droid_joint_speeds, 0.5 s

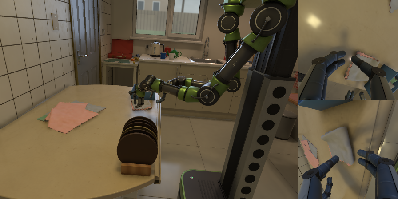R joints 20 -21 109 66 -30 110, 495 -282 844, 58 7 -81, -80 -11 -59, 45, tips 0 -31 145, 12 31 146, -12 30 146. L joints -27 20 74 34 -43 140, 614 -123 855, 19 -26 -95, 56 -76 32, 13, tips 0 16 145, 12 -15 147, -12 -14 147. Torso joints 656. Base. Camera 494 1019 1342, 3 -93 -36, -100 -6 6

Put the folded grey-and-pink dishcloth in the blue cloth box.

[0.00, 0.00, 0.00, 0.00, 0.00, 0.00, 0.65, 0.000, 0.000, 0.000, 0.000, 0.000, 0.000, 0.000, 0.000, 0.000, -0.09, 0.10, -0.25, 0.13, 0.19, -0.12, 0.89, 0.000, 0.000, 0.000, 0.000, 0.000, 0.000, 0.000, 0.000, 0.000, 0.000, 0.000, 0.000, 0.000]
